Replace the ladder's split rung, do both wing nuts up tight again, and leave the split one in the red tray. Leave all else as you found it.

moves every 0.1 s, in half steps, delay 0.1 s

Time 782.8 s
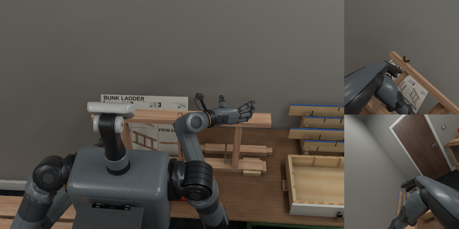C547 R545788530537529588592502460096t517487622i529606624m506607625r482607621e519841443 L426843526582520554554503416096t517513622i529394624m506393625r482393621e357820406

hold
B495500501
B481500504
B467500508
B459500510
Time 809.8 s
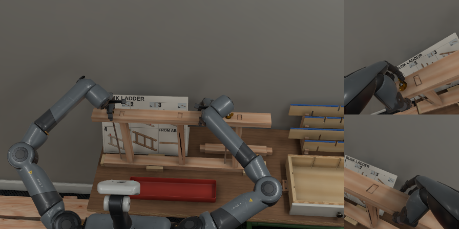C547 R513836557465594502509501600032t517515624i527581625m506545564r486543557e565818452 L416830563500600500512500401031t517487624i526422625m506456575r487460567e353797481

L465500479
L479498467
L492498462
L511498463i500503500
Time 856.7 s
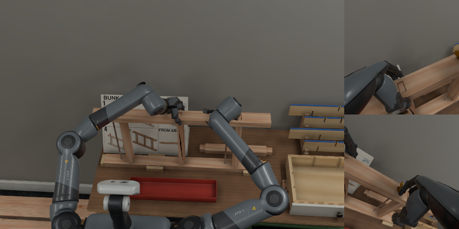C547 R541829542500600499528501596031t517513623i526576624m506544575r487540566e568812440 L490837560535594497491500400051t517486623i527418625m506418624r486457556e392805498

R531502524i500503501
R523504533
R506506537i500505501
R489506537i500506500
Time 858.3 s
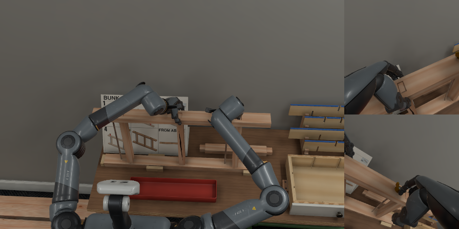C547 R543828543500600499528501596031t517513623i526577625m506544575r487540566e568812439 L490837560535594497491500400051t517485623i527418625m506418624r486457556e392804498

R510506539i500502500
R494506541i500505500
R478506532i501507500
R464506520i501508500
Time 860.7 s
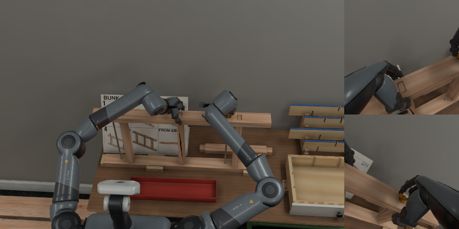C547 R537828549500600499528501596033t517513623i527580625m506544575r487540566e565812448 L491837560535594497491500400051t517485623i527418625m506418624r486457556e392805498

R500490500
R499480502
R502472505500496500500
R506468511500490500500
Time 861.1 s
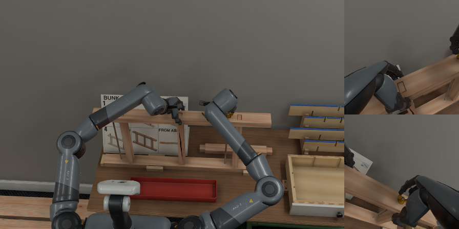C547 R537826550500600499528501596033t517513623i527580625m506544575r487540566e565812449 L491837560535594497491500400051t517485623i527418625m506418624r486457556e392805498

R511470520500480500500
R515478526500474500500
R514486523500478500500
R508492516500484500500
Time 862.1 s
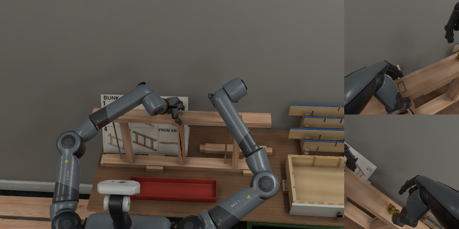C547 R541819556500600499508501600033t517513623i527580625m506544575r487540566e562812454 L491837560535594497491500400051t517485623i527418625m506418624r486457556e392805498

Rt500485501i501514502m500514534
Rt500479499i502521499m500537545
Rt500481497i502518497m500557535
Rm500543515
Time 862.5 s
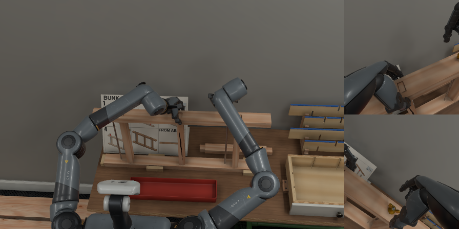C547 R541819556500600499508501600061t516499624i528595626m506557609r487540566e562812454 L491837560535594497491500400051t517485623i527418625m506418624r486457556e392805498

Rm500525502
Rm500512500
hold
Rm500504500
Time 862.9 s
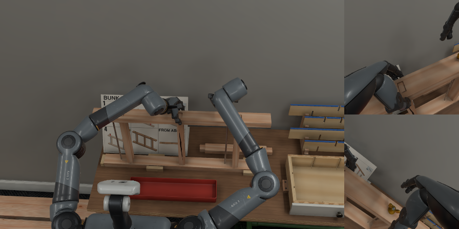C547 R541819556500600499508501600096t516488622i529606623m506603625r487540566e562812454 L491837560535594497491500400051t517485623i527418625m506418624r486457556e392805498

Rt500511502i499491501m500495499
R500502500t500517502i499485501m500489499
R501508498t500517502i499485501m500488500
R501512498t500513500i499487500m500487500
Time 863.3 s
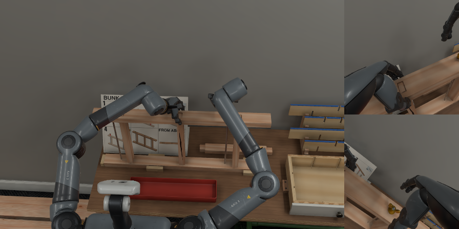C547 R541820556500600499508501600086t516496623i528597624m506601624r487540566e562812454 L491837560535594497491500400051t517485623i527418625m506418624r486457556e392805498

R499516497t500513500i499487500m500487500
R499518497t500514500i499488500m500488500
R499520497t500512500i499488500m500488500
R501522498t500503500i500495500m500488500
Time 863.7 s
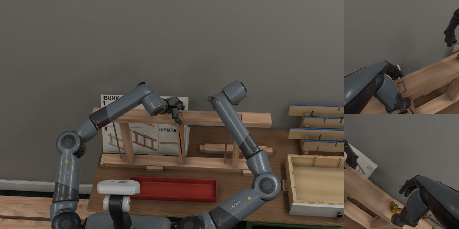C547 R541823555500600499508501600052t516514624i527580625m506585624r487540566e563813453 L491837560535594497491500400051t517485623i527418625m506418624r486457556e392805498

R501522498t500502500i500496500m500495500
R500520500t500502500i500498500m500495500
R498518499t501505499i500496499m500498499
R498514499t501500500i500499500m500499500
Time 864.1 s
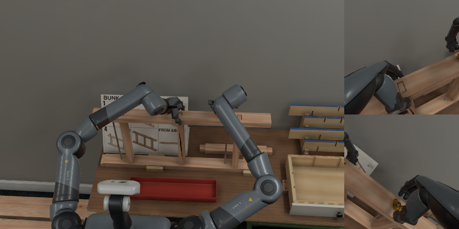C547 R541828555500600499508501600038t516519624i526573625m506575624r487540566e564814451 L491837560535594497491500400051t517485623i527418625m506418624r486457556e392805498

R500508500t500505499i500498500m500498500
Rt501513498i500494500m500494499r500500498 Lt505467492i499518497m500517497
Rt500499500i500501500m500499500r500500501
Rt500495501r500500501
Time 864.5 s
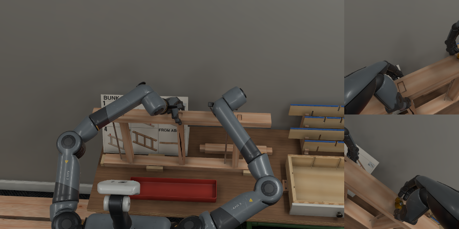C547 R541830555500600499508501600028t517526623i526570624m506571624r487540566e565815451 L491837560535594497491500400051t517486623i527418625m506418625r486457556e392805498

Rm500503501
R500500500
R500502500
R500506500
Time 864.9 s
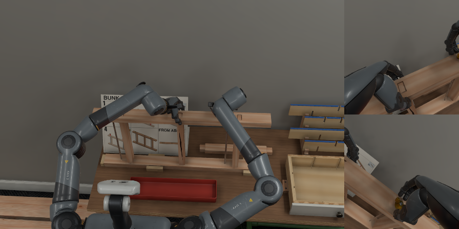C547 R541830555500600499508501600034t517521624i526572624m506572624r487540567e565815451 L491837560535594497491500400051t517486623i527419625m506418625r486457556e392805498

R500508500
R500508500
R498508499
R500500500 L500500500500500500500
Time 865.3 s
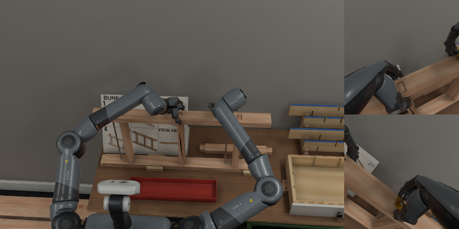C547 R541831555500600499508501600035t517521624i526572624m506572624r487540567e565815450 L490837560535594497491500400051t517486623i527419625m506418625r486457556e392805498

hold
R500500500
hold
hold
Ri500500501
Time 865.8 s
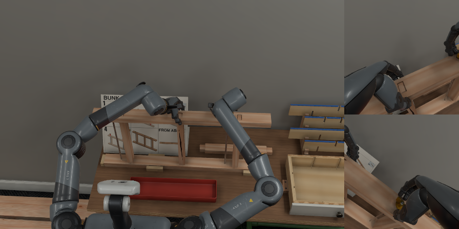C547 R541831555500600499508501600035t517521624i526572625m506572625r487540567e565815450 L490837560535594497491500400051t517486623i527419625m506419625r486457556e392805498

hold
R500502500
R500506500
R499508497
R500500500500500500500
hold
Ri500500499
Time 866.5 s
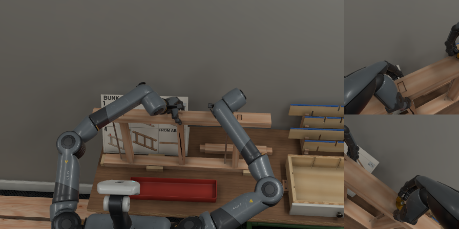C547 R541831555500600499508501600035t517521624i526573625m506572625r487540567e565815450 L490837560535594497491500400051t517486623i527419625m506419625r486457556e392805498

Ri500500499
hold
Lt503467492
hold
R500496500
R500494500
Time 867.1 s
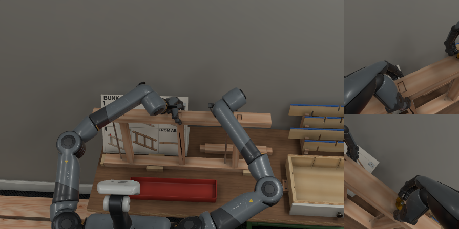C547 R541831555500600499508501600035t517521624i526572624m506572625r487540567e565815450 L490837560535594497491500400051t517486623i527419625m506419625r486457556e392805498

R499494502
R499494502498498499500
hold
R499500502500500500500
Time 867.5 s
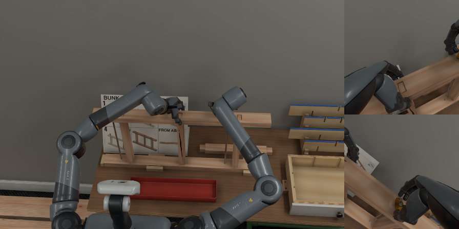C547 R541829555500600498507501600035t517521624i526572624m506572625r487540567e565815451 L491837560535594497491500400051t517486623i527419625m506419625r486457556e392805498

hold
R500500500
Rt500503500i500499500m500498500
Rt500506500i500496500m500495500
hold
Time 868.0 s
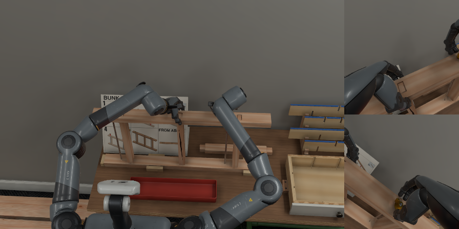C547 R541830555500600499508501600033t517522624i526572624m506571625r487540567e565815451 L491837560535594497491500400051t517486623i527419625m506419625r486457556e392805498

Rt500505500i500496500m500495500
Rt500504500i500496500m500495500
Rt500504500i500496500m500495500
Rt500504500i500496500m500495500
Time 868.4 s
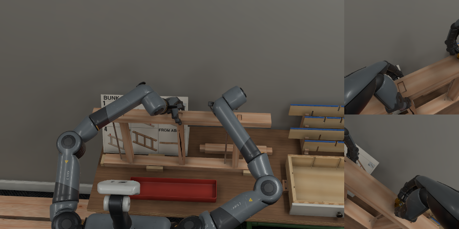C547 R541830555500600499508501600021t517528624i525566624m506565625r487540567e565815451 L491837560535594497491500400051t517486623i527419625m506419625r486457556e392805498

Rt500505500i500496500m500495500
Rt499500500i500496500m500495500
Rt500499499i500496500m500495500
Ri500496500m500499499
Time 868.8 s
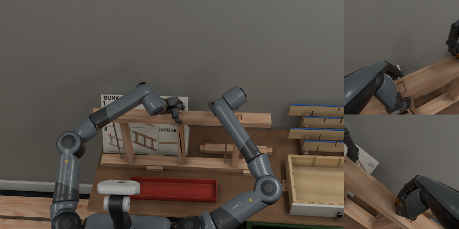C547 R541829555500600499508501600014t517530624i525562624m506559625r487540567e565815451 L491837560535594497491500400051t517486623i527419625m506419625r486457556e392805498

Ri500496500m500500499
Ri500496500
Ri500496500
Ri500496500
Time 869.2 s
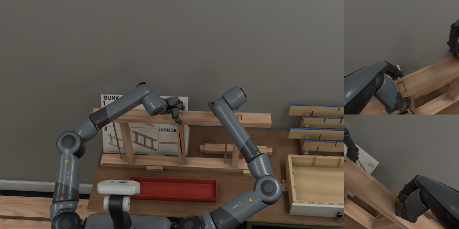C547 R541830555500600499508501600013t517529623i524557625m506559624r487540567e565815451 L491837560535594497491500400051t517486623i527419625m506419625r486457556e392805498

Ri500495500
Rt500502500i500499500m500499500
Rt500504500i500499499r500500498
Rr500500497
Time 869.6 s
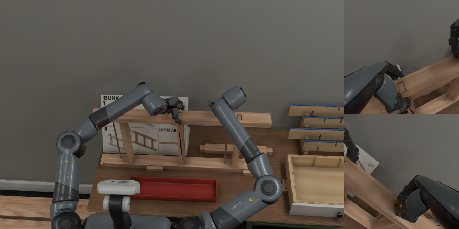C547 R541829556500600499508501600011t517529623i524555625m506559624r487540567e565815451 L490837560535594497491500400051t517486623i527419625m506419625r486457556e392805498

Rt500504499i500498499m500497499
Rt500504499i500497499r500500497
Rt500504499
Rr500501498
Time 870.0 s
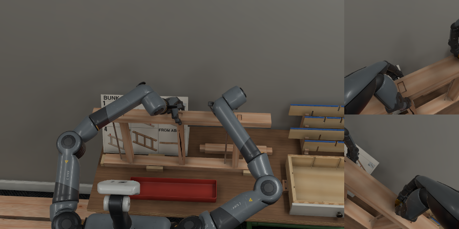C547 R541829555500600499508501600010t517530623i524555624m506559625r487540563e565815451 L490837560535594497491500400051t517486623i527419625m506419625r486457556e392805498

R500498500r500501498
R500494500
R500486500
R500478500
R500474500t501504499m500499500
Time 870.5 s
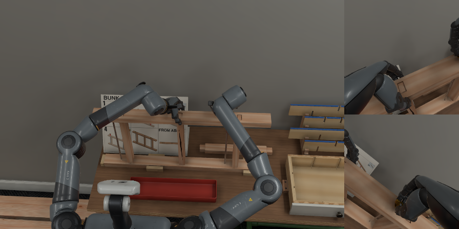C547 R541828556500600499508501600009t517531623i524555624m506557624r487541561e564814452 L491837560534594497491500400051t517486623i527419625m506419625r486457556e392805498

R500472500
R500476500
R498484499
R498490499
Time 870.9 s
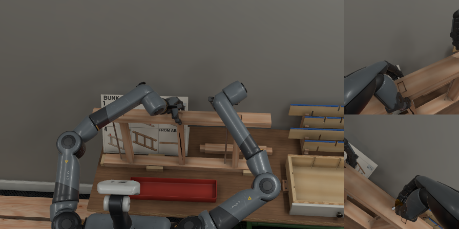C547 R541823556500600499508501600009t517531623i524555624m506557624r487541561e563813453 L491837560534594497491500400051t517486623i527419625m506419625r486457556e392805498

R500496500
hold
hold
R499492497
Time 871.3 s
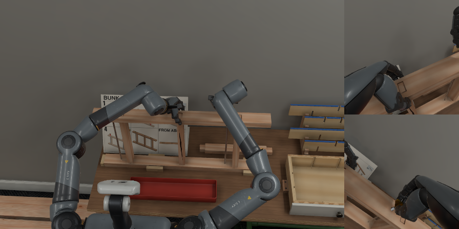C547 R541821556500600499508501600009t517531623i524555624m506557624r487541561e563813454 L491837560535594497491500400051t517486623i527419625m506419625r486457556e392805498

R499484493
R491482479
R486482462
R479490441
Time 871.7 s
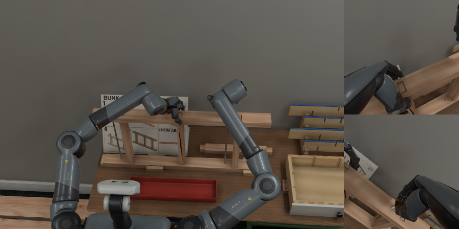C547 R540819552500600499507501600009t517531623i524555624m506557624r487541561e563812453 L491837561535594497491500400051t517486623i527419625m506419625r486457556e392805498

R472502428
R469510424499500502500
R470518431t501505499m500497499r500500499
R472536452t501506499i500497499
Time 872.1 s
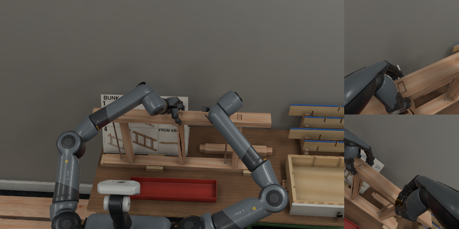C547 R534819537500600499508501600009t517531623i524555624m506557624r487541561e567811441 L491837560535594497491500400051t517486623i527419625m506419625r486457556e392805498

R475556472r500501498
R477572488
R480582496t500504499m500498499
R480584500r500500501
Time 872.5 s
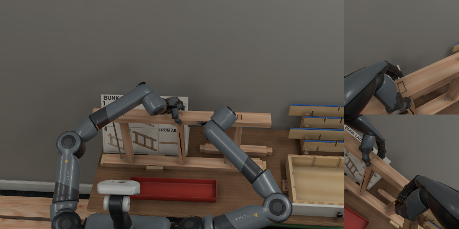C547 R529833532500600499508501600008t517531623i524555624m506557624r487542559e569811432 L491837560535594497491500400051t517486623i527419625m506419625r486457556e392805498

R480584500
R480584500r500499501e502506494
R480586500
R480584500
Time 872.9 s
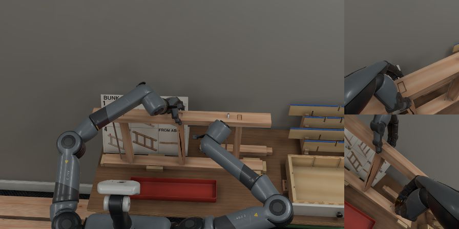C547 R525851532500600498508502600008t517531623i524555624m506557624r487542560e570813430 L490837560535594497491500400051t517486623i527419625m506419625r486457556e392805498

R480586500500498500500
R480584500
R480584502
R486582512
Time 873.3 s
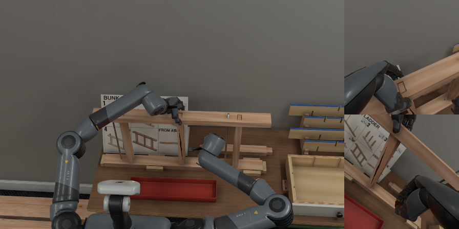C547 R520870532500600498507502600008t517531623i524555624m506557624r487541560e571817433 L491837560534594497491500400051t517486623i527419625m506419625r486457556e392805498

R493578523
R498574536
R501572546t501505499
R503568551t501506499m500497499e490544546
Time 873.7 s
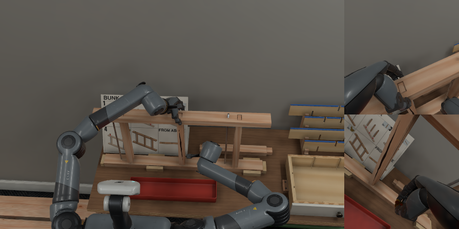C547 R519887538500600498507502600008t517531623i524555624m506557624r487541560e571826440 L491837560535594497491500400051t517486623i527419625m506419625r486457556e392805498

R505564552t501507498r500501499e486538544
R506554552
R505546552
R503540545m500497498r500500499
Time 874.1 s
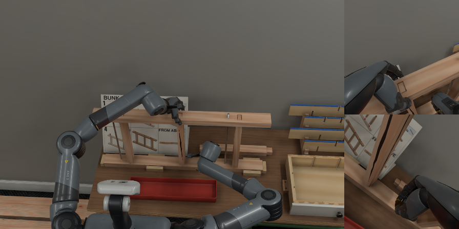C547 R520900550500600498508502600008t517532623i524555624m506557624r487542559e568835450 L491837560535594497491500400051t517486623i527419625m506419625r486457556e392804498

R503536534
R503526519
R501516507t501505499
Rt500504499m500498499
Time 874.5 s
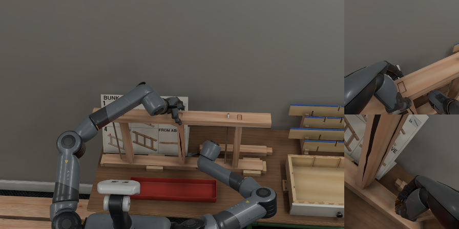C547 R520907556500600498507502600008t517532623i524555624m506557624r487542558e565841455 L491837560535594497491500400051t517486623i527419625m506419625r486457556e392804498

R500502500r500500501
hold
Rr500500502
hold
